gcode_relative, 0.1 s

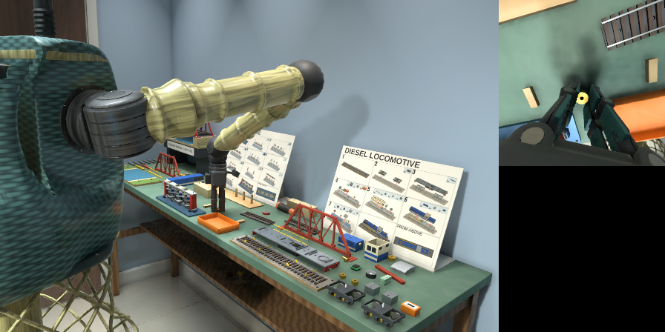R 674 -17 32, 0 0 -100, -75 -66 0, 18. Base. Camera -486 -907 529, 82 53 -22, 55 -84 3

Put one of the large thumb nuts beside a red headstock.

G91 G1 X-0.2 Y0.4 Z22.8 A0.0 B0.0 C0.0 S11.0
